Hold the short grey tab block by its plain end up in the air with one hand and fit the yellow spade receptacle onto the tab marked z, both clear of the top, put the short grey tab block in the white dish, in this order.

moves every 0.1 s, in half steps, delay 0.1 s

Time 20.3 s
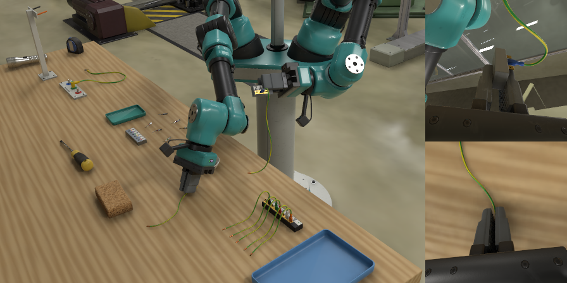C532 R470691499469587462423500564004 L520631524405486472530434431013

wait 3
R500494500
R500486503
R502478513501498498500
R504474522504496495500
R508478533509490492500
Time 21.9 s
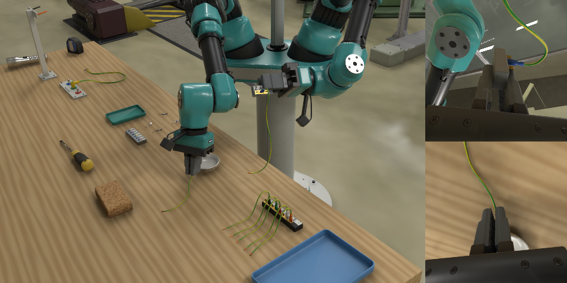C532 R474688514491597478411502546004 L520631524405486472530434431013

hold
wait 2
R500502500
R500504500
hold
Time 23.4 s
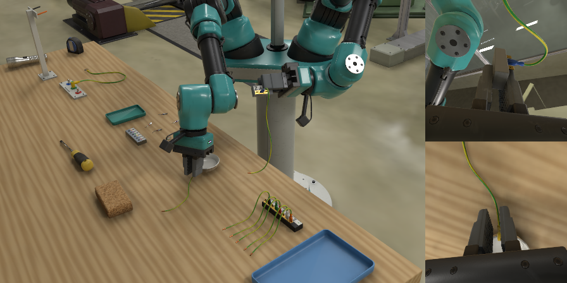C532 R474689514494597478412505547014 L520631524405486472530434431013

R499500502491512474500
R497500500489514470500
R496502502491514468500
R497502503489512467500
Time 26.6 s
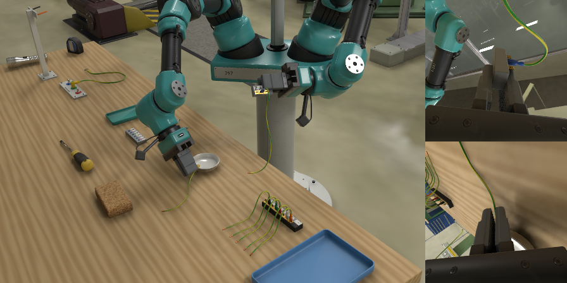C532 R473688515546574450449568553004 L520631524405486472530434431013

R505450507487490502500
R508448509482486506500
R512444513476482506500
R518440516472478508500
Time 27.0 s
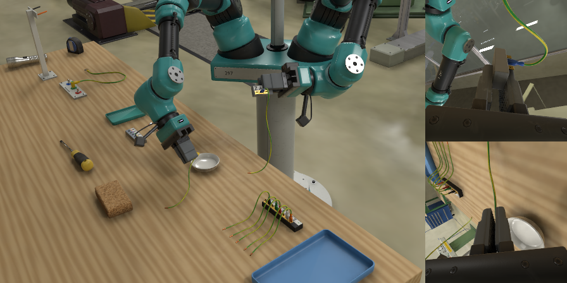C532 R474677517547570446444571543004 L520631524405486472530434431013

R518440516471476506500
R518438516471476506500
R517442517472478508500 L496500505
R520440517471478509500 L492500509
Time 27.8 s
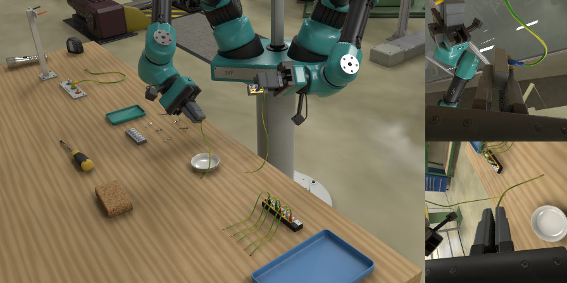C532 R481652524559551438430570490004 L517631528405486472530434432013

R518442518472478508500 L463504540
R518440518471476506500 L463504540
R518440518471476506500 L463504540
R518440518469476508500 L465506538500500500500
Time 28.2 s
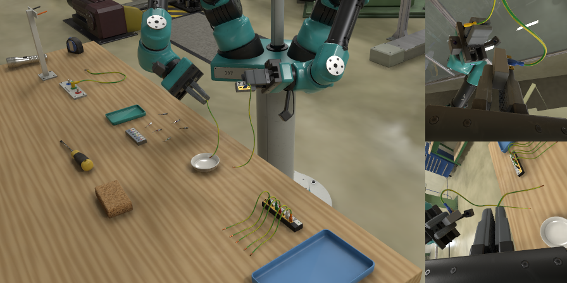C532 R486639528568541439430561463004 L509632535405486472530434432013

R520442517472478508500 L471504531
R522450514475480508500 L478502523
R528464508479484506500 L486502517
R530480499486488504500 L493502508
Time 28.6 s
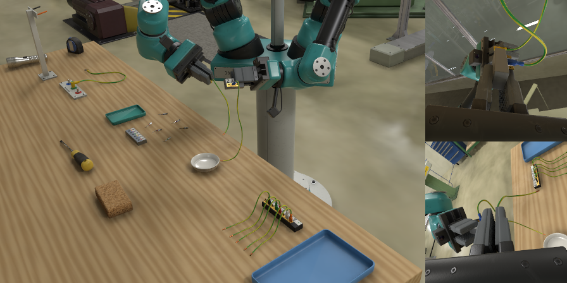C532 R490626531575532443435547440004 L502633542405486471530434432013

R531494492493494502500
R533502489497498500500
R526506491498500499500
R517506493
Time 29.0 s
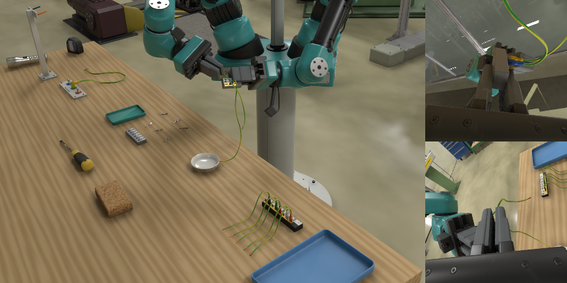C532 R497624530578530445437541434004 L501633543405486472530434431013

hold
hold
hold
hold
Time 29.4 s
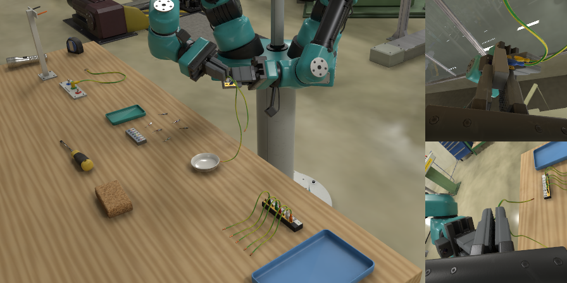C532 R499625529578529445438541434004 L502633543405486472530434431013

hold
R502500501
R504502501498500499500
R507506501496502499500
R509510502
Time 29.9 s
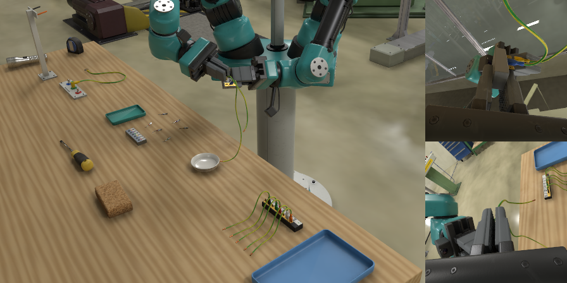C532 R500625530578528444438541434004 L502633543405486472530434431013

R507508504
R506506502498500499500
R503504503
R502504501
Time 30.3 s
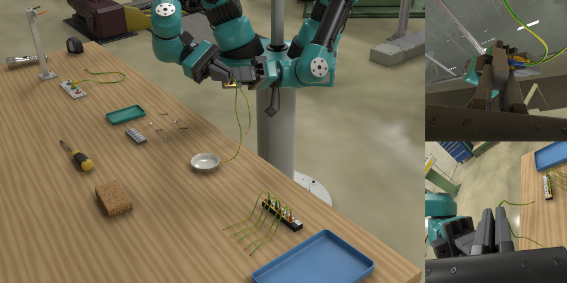C532 R501627530578527443437540433004 L502633543405486472530434431013

hold
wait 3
R499502502
R497504503
R498506506
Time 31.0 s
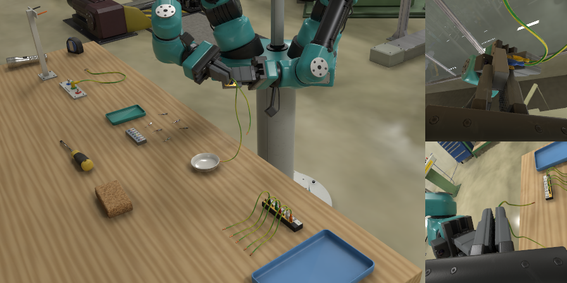C532 R501627530578527443437540433004 L502633543405486472530434431013

R498506506
R496506507
R498508509
R498508509
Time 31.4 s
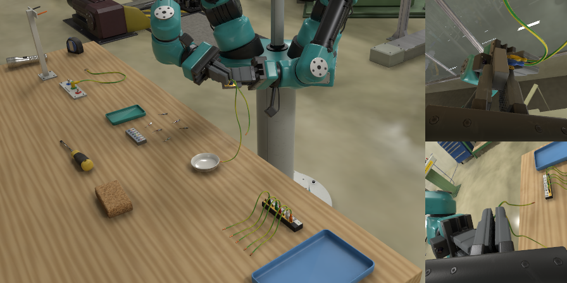C532 R501628531578526443437540433004 L501633544405486472530434431013

hold
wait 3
R498506506
R498508506
R496510507
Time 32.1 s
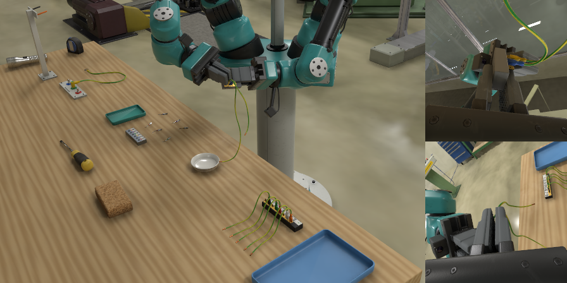C532 R500629532578526442437540433004 L501634544405487473529434430013

R495512509
R495512509
R495512509
R496512507
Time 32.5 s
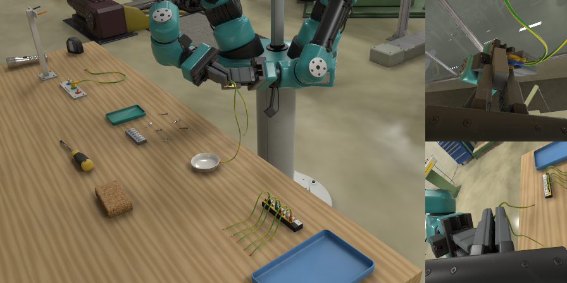C532 R500629532578525442437540433004 L501634544404487473528435430013

hold
hold
R496512507503500503500
R495514509506500502500
R494514510509500502500
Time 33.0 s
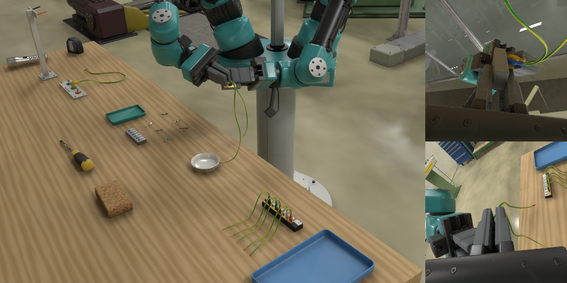C532 R500629532577525442437540433004 L501634544404488473528435430014

R494514510
R497514510506500502500
R497516510506500502500
R497514510506500502500
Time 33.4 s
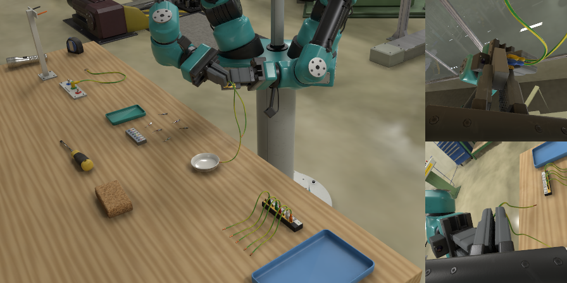C532 R500630533577526441436542435004 L501635545404488474527435429014

hold
hold
hold
R495514512
R494516513
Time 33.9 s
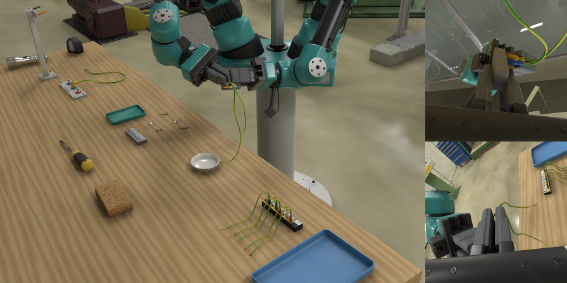C532 R499630533576527441436543436004 L501635545404488474527435429014

R494518513506498502500
R493520515
R494522516
R494520516
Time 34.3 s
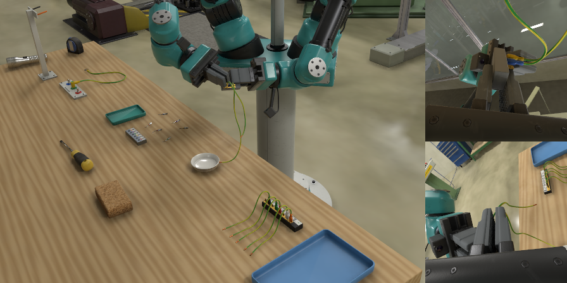C532 R499631533576526441436543437004 L501635545404489475526435429014

hold
R494518513
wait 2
R497514510
R499510507
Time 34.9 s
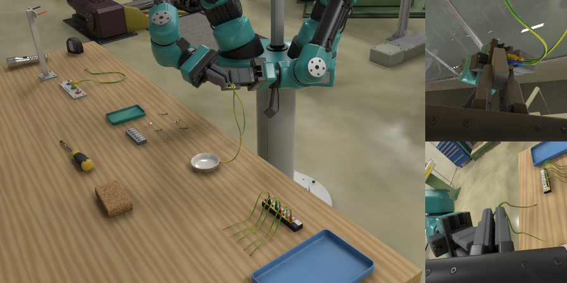C532 R499631534576526441436543437004 L501635545404489475526435428014

R502506504502496504500
R503500500
R504496498499494504500
R505494497
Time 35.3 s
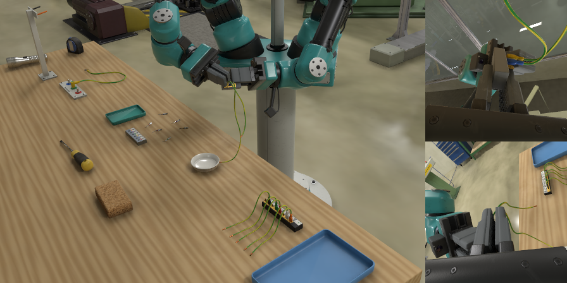C532 R500630533577527442436542436004 L501634544405487473528434430014

R504496495499496502500
R504494495
hold
hold
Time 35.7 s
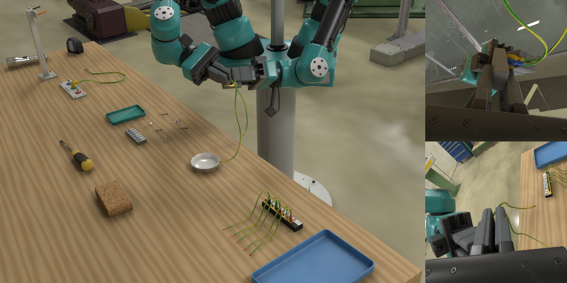C532 R500628532578527443437540434004 L502633543405486472530434432014

hold
hold
hold
L500500500
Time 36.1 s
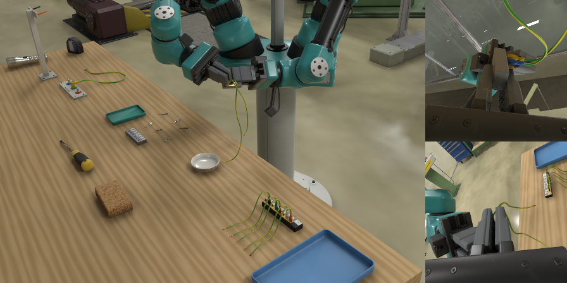C532 R501628532578527443437540434004 L502633543405486472530434432014

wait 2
R501500498498500499510
R501500498498500499508
R500500500
hold
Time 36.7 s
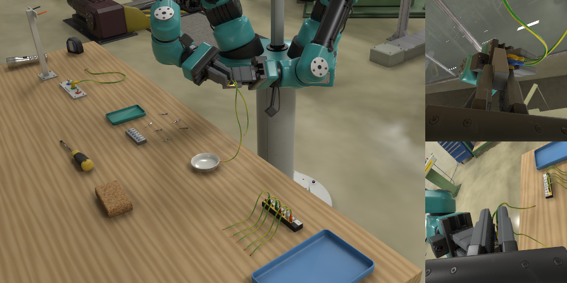C532 R501628531578527443437540433012 L502633543405486472530434431014

R499500502
R495498503
R492496506500498503500
R488498508500496506500
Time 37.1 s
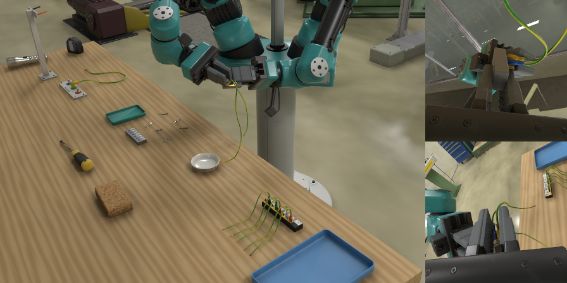C532 R500628532578527443437540433012 L502633543405486472530434431014

R489498506501492511516 L501502498497500500500
R492500503500488518500 L503504497494500498500
R499504502500484524500 L505506497488500495500
R501508498501480530500 L507506495484500494500
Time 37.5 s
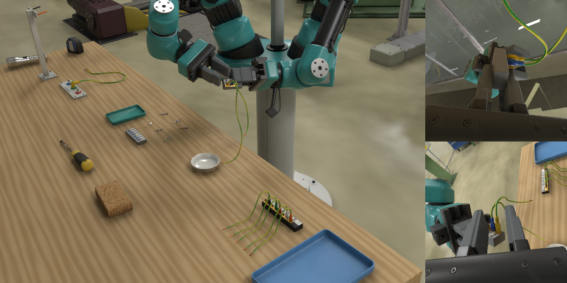C532 R498628533578535449438534429028 L502634543405486472530431434013

R501506496501478533500 L508508494481500494500
R502504494501480530500 L508508494480502493500
R501506496501480530500 L508510494480502493500
R501508496499480531500 L507510492480502493500
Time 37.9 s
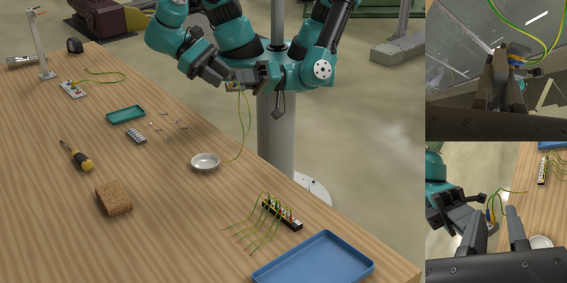C532 R498629533576553461444520419028 L504635542404487475525421444013

R501506496499478531500 L508510491478500495500
R501506496501478533500 L509510492478500495500
R502506494502480531500 L509510492480500493500
R500506494501480530500 L508510494480502493500
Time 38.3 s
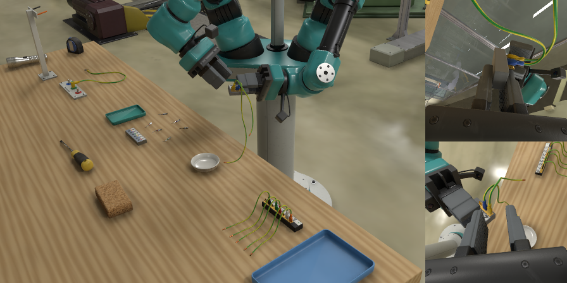C532 R498631532566570473455508411028 L506638540403488477521412457013

R498506496501480530500 L508510494480502493500
R501506496499478531500 L509510492480500493500
R500504494499478531500 L509510492480500493500
R500506494501480530500 L507510492481502494500
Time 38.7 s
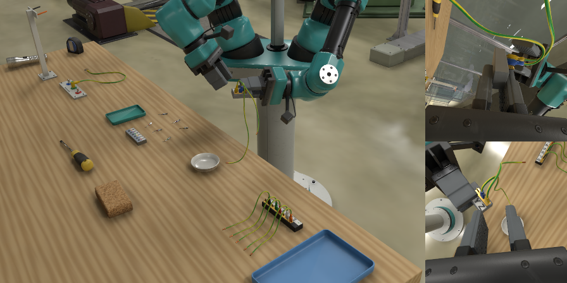C532 R498632531552584482469499405028 L508640538403490479516405472013

R498504493501480530500 L508510494481502494500
R498506493501480530500 L508510494480500493500
R500504494499478531500 L509510492478500492500
R497504495501478533500 L509510492480500493500
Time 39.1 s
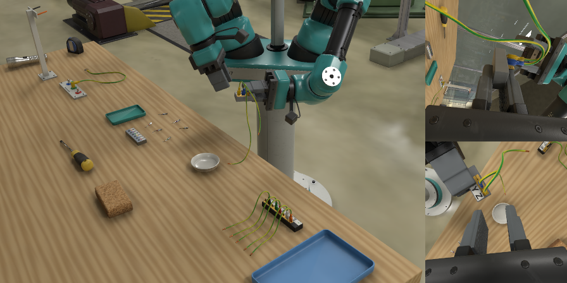C532 R497633529534593490485495401028 L509642537402492482511402486013

R498504493501480533500 L509510492480502493500
R498504493501480530500 L508508494481502494500
R500502494499480528500 L505506494485500495500
R501502493499480528500 L504506495487500497500
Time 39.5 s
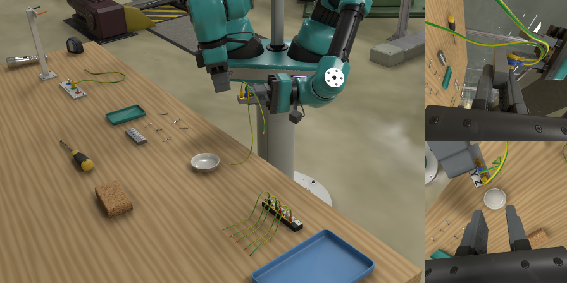C532 R497634528513599494502493400028 L511644535402494484506400501013

R507504495500482524500 L503504497491500498500
R514506499500488518500
R523504501500492513500
R526504501 L500500500
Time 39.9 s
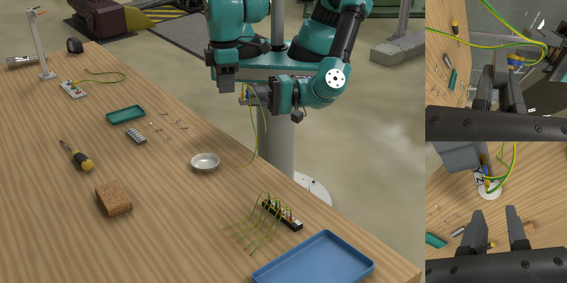C532 R499634527497600494515494401028 L512645535401495484505400506013

R523502504
R517502504
R511500502
hold
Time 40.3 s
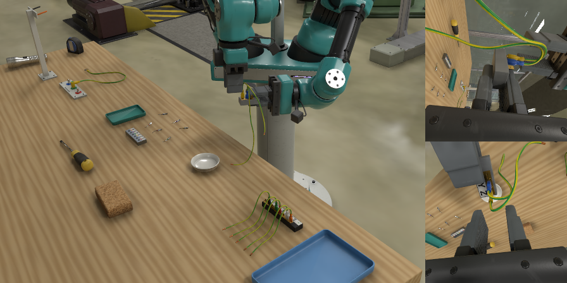C532 R503635528496600494516495401028 L512645535401495484505400505013

hold
hold
hold
hold
